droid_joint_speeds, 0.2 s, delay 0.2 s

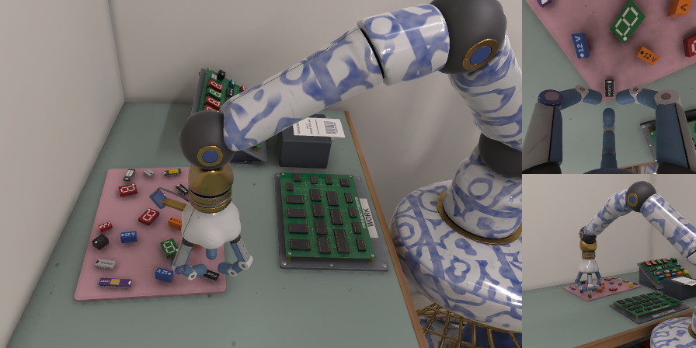R joints -29 41 -18 82 14 59 150, 574 163 36, 0 0 -100, -79 -61 0, 22, tips 0 -19 132, 17 10 132, -16 9 132. Torso joints 483. Base. Camera 524 604 594, -3 -78 -63, -100 0 6

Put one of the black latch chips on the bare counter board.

[0.01, 0.08, 0.02, 0.02, 0.03, -0.09, -0.01, 0.84, 0.000, 0.000, 0.000, 0.000, 0.000, 0.000, 0.000, 0.000, 0.000, 0.000, 0.000, 0.000, 0.00]
